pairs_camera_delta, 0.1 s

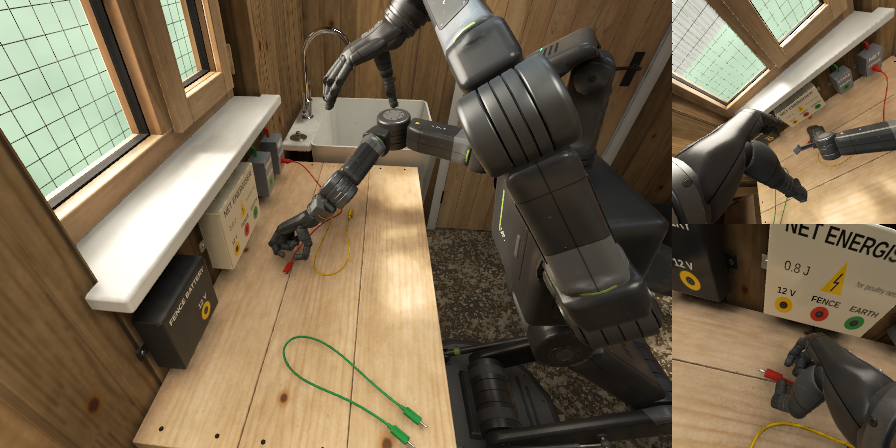R -118 91 882, -11 96 26, -96 -16 21, 12, tips 18 28 107, 17 67 108, 6 43 74, -10 40 66, -21 39 59. L 49 -232 649, 1 79 62, 99 6 -9, 96, tips 15 12 123, 21 -106 124, 4 -106 125, -13 -107 122, -28 -104 102. Base. Camera 641, -1 -79 -62

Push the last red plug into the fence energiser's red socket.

R: position x=-3 y=+12 z=+4 rotation rx=-0.1 ry=+0.4 rz=+0.3 grip=+1 thumb thumb_x=+0 thumb_y=+0 thumb_z=+0 index index_x=+0 index_y=+0 index_z=+0 middle middle_x=+0 middle_y=+0 middle_z=+0 ring ring_x=+0 ring_y=+0 ring_z=+0 little little_x=+0 little_y=+0 little_z=+0 | L: position x=+0 y=+0 z=+0 | base forward=+0 left=+0 turn_left=+0.0
